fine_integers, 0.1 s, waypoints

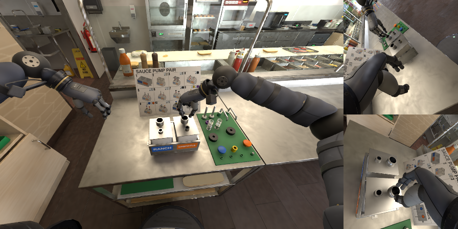R 512 -43 187, 0 0 -100, 34 94 0, 19, tips 15 30 125, 23 64 126, 6 64 126, -10 40 64, -21 39 60. L 441 322 231, -1 0 -100, -10 100 0, 44, tips 15 -17 124, 23 -76 126, 6 -77 125, -10 -40 66, -21 -39 59. Base. Camera 132 5 560, 71 4 -71, 6 -100 0
51241,-4323,18725,-5353,-30951,26,1919,1498,2983,12479,2336,6390,12562,594,6416,12589,-986,4044,6419,-2149,3929,5955,44111,32227,23145,1518,-31281,-42,4418,1498,-1730,12442,2345,-7628,12571,583,-7668,12542,-998,-3999,6593,-2123,-3882,5947,0,0,0

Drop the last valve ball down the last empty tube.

49817,-9807,18302,-5218,-30954,83,1925,1500,2983,12480,2334,6396,12560,592,6423,12586,-987,4046,6560,-2132,3928,5993,44103,32147,23170,1433,-31266,-85,4484,1500,-1669,12445,2342,-7638,12570,579,-7746,12538,-1009,-4020,6550,-2149,-3947,5875,-1,-2,-1
